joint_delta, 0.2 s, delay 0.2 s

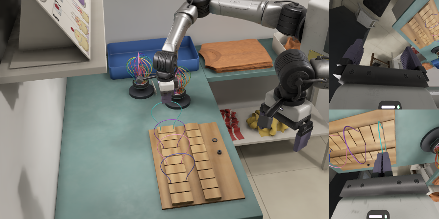R joints 102 64 -122 98 -88 68 -120, 501 -430 1015, 0 0 -100, -47 -88 0, 1. L joints 117 28 -104 67 112 -99 38, 620 213 1328, 0 0 -100, 0 -100 0, 94. Torso joints 429. Base. Camera 1278 666 1976, -46 -65 -60, -80 59 -3

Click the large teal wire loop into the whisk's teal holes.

R618567520548535631461499 L500500500501500500500500 B500500500
